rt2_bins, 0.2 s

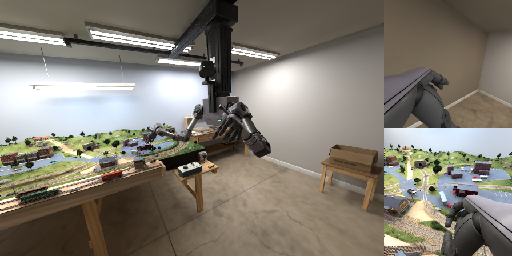R 550 -500 194, 56 -1 -83, -19 -97 -12, 0, tips 15 35 108, 22 57 110, 5 44 74, -11 40 66, -27 38 60. L 568 432 427, 73 -21 -65, -51 -81 -30, 96, tips 15 12 123, 26 -105 124, 5 -106 125, -16 -106 122, -40 -102 103. Base. Camera 973 760 566, -62 -76 -19, -76 64 -6

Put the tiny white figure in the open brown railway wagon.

0 139 152 109 144 117 103 255 128 128 128 128 128 128 128 128 128 128 128 128 128 128 128 128 128 128 128 128 128 0 128 128 128 128 128 128 128 128 128 128 128 128 128 128 128 128 128 128
